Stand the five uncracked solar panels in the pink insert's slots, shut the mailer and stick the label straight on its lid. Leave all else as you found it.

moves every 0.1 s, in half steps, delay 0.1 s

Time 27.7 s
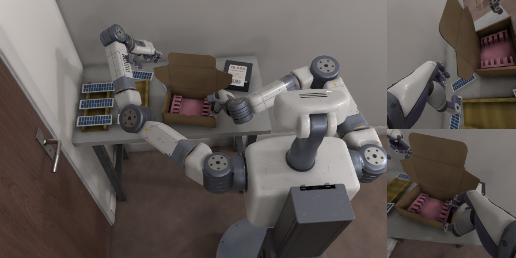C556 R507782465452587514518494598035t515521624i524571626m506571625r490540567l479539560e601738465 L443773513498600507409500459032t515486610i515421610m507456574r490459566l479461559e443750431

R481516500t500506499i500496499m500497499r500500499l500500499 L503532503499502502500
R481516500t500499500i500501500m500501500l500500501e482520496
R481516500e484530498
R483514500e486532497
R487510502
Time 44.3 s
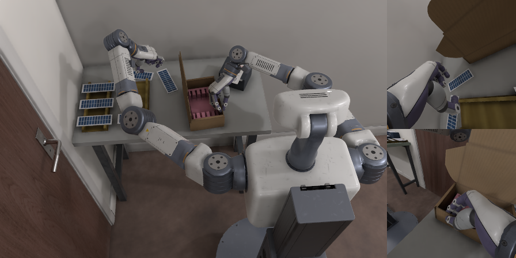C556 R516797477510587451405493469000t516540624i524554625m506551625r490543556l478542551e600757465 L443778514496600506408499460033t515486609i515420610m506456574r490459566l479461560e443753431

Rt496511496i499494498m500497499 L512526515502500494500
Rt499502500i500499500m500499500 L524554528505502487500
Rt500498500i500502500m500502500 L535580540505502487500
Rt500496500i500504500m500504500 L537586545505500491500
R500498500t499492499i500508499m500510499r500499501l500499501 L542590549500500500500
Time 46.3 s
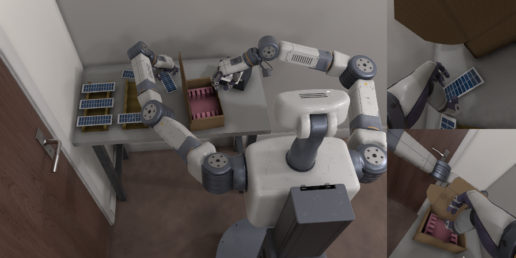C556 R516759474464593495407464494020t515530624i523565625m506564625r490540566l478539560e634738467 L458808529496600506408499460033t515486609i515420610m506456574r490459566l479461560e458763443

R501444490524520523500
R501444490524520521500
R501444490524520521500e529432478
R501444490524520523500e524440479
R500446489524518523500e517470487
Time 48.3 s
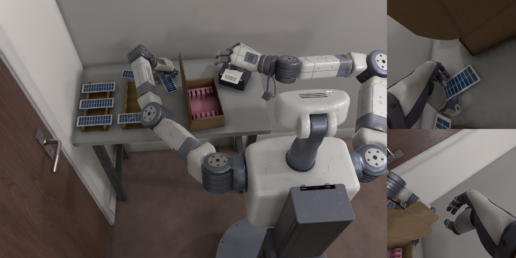C556 R515727471439562549429429502020t515530624i523565625m506564625r490540566l478539560e642731464 L457813528496600506408499460034t515487609i515420610m506456574r490459566l479461560e457765442

L500510500t501495498i501505498
L500510500t501494497
L498510499i501505499
L498508499t500498499
L498508499t500498500i501505499m500500499r500500499l500500499
Lm500500497r500500498l500500498
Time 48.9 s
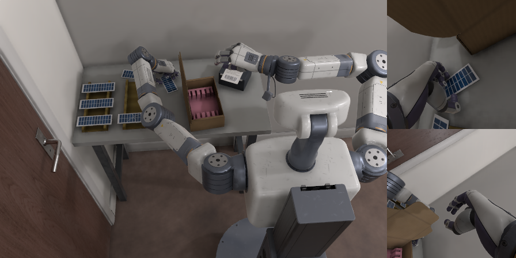C556 R516727471439562549429429501020t515530624i523565625m506564625r490540566l478539560e642731464 L457814528496600506408499460028t516483607i516424607m506456574r490459566l479461560e458766442

L498506499t500497499i501506499r500500497
Lm500500497r500500497l501500498
L498504499
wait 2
L498502499
L498500499
hold
L500498500
L500498500
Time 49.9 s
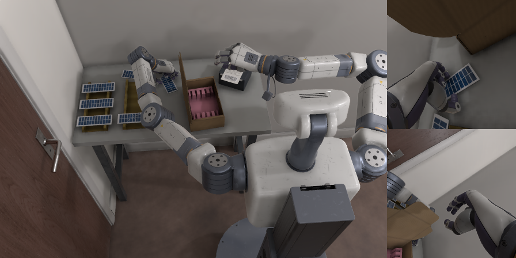C556 R515727471439562549429429501020t515530624i523565625m506564625r490540566l478539560e642731464 L457814528496600506408499460027t516482607i516424608m506456570r490460563l479461557e457766442

L499496502t500496499i501507498m500500498r500499499l500499499
hold
Lt500494499i501508498m500500498r500499498l500499498
hold
Lt500492498i501509497m500500498r500500498l500500498
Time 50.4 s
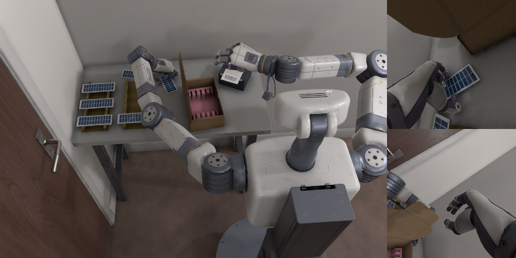C556 R515727471439562549429429501020t515530624i523565625m506564625r490540566l478539560e642731464 L457814529496600506408499460028t517483607i516424608m506456568r490459561l479459555e458765442

hold
Lt500490497i501510497m500500498r500499498
L501496498
L501488498t500489497i502512497m500499498r499499498l500499499
L500480500
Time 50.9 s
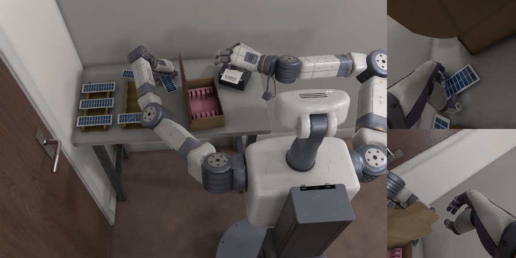C556 R515727471439562549429429501020t515530624i523565625m506564625r490540566l478539560e642731464 L457813528496600506408499460027t517482607i516424608m506456566r490458559l478460554e457765442

L496464499503500499500t500488496i502514495m500499498r500500498l500499498
L494448494502502494500e484476492
L483432481505502487500
L475420468506504477500
L469412457508506471500
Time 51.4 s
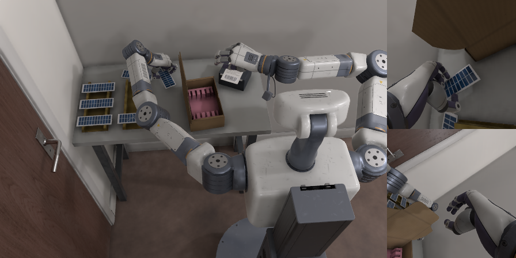C556 R516727471439562549429429502020t515530624i523565625m506564625r490540566l478539560e642731464 L455801526502600508408505461028t517482608i516424608m506455564r490458557l478458552e454762440

L474408453508508471500m500500499r499499499l500500499
L483406452507506473500
L491406452505506474500
L497404454504506476500
L505404455505508480500
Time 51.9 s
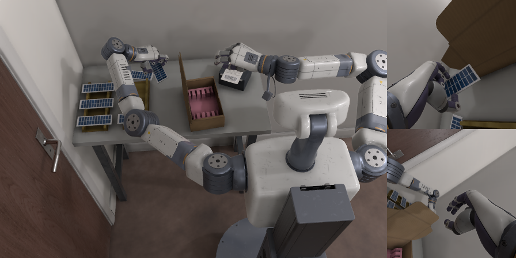C556 R515727471439562549429429501020t515530624i523565625m506564625r490540566l478539560e642731464 L451774513529595514411532468028t517482608i516424608m506455563r489457556l478458551e444758431

L513404456504508482500e480484474
L520408456502508482500e481482476
L527408454502508482500e484488479
L531410454502508484500e488494485
L541414457502510484500e491494488
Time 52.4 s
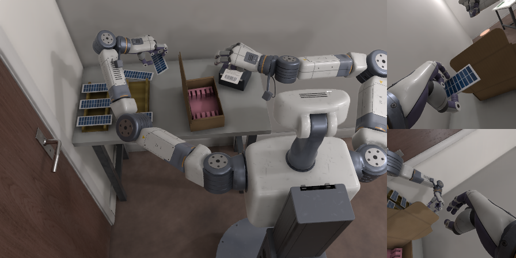C556 R515727471439562549429429502020t515530624i523565625m506564625r490540566l478539560e642731464 L457749502543589515415546475028t517482608i516424608m506455563r489457556l478458551e439755425

L549418458502512484500
L560426457502514484500
L568436458502516484500
L578450460500518481500t499488496
L587466465500520481500
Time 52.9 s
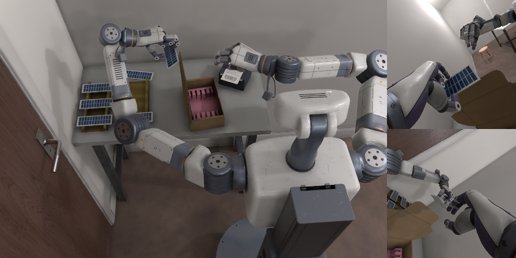C556 R515727471439562549429429501020t515530624i523565625m506564625r490540566l478539560e642731464 L472732491556582511419557485028t517482608i516424608m506455563r489457556l478458551e438755424

L593486471500520481500
L596504475500522481500e512536508
L595522478500524481500e514542507
L595540485500524481500
L582546491499520485500
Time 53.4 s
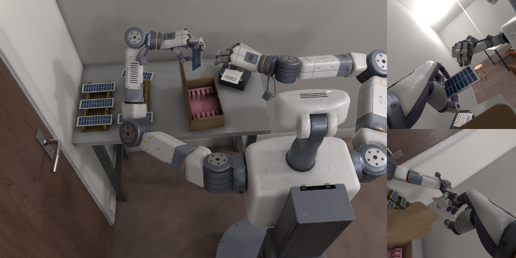C556 R515727471439562549429429501020t515530624i523565625m506564625r490540566l478539560e642730464 L496732484569572499428569501028t517482608i516424608m506455563r489457556l478458551e441763426

L561538494500516489500
L537524496501510492500
hold
hold
hold
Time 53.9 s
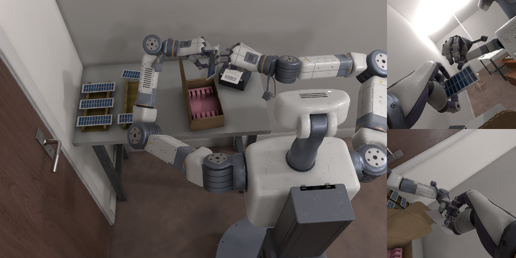C556 R515727471439562549429429501020t515530624i523565625m506564625r490540566l478539560e642731464 L508738482574567491434574508028t517482608i516424608m506455563r489457556l478458551e446772428

L499500502
hold
hold
R492508504499502497500t500501500i500499500m500499500l500500499
R487516508497502497500t500507498i500496499m500497499r500500498l500500498
R481522510t500501500i500499500m500499500r500499500l501500500
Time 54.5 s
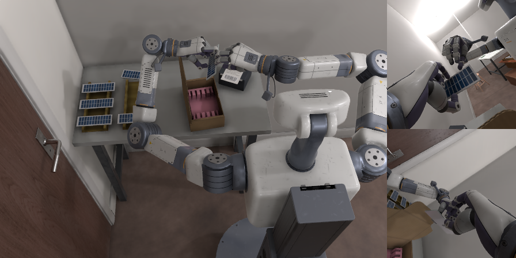C556 R515728471439563549429430502019t515530624i523564625m506564625r490540566l478539560e641731464 L508738483574567492434574508028t517482608i516424608m506455563r489457556l478458551e446772428

R481524510499500497500t501509498i500496499m500496499r500500499l501500499 L500500500
R483522511t500498501i500501500m500500501r500500501l500500501
R486518510t500506499i500497499m500497499r500501498l500501498
R490512505t499499502i500498501m500497501r500500501l500500501
R495504502
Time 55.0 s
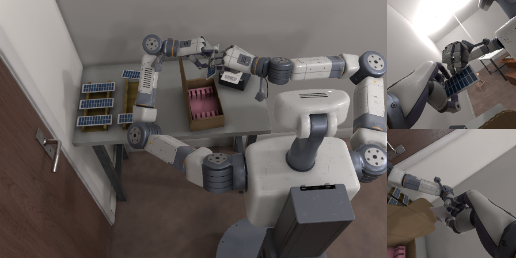C556 R510734474441564548428431503010t515536623i523561624m506560624r490540565l479539558e637734466 L508738483574567492434574508028t517482608i516424608m506455563r489457556l478458551e446772428

Rt500500501i500498501m500497501
R500500500t500504500i500495500m500495500
Rt500505500i500495500m500495500
Ri500495500m500495500 Lt498488496i503514494
Rt500501500i500495500m500499500
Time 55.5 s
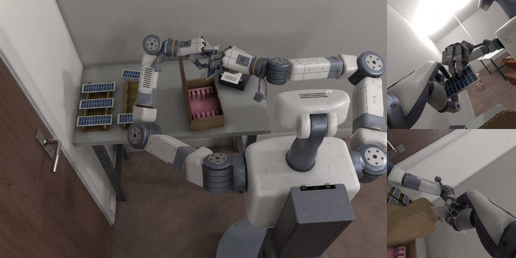C556 R510734474441564549428431503002t515538624i523556626m506555626r490540566l479539560e637734466 L508738483574567492434574508028t517482608i516424608m506455563r489457556l478458551e446772428

Rt501506498i500497499m500497498l500500499
Rt501515494i499494497m499493496r500500497l500500498
Rt502523490i498491495m499490494l501500497
Rm499490494r500500497
Rt502521491i497489495m499489494r500500497l501501497 Lt500494499i501508498
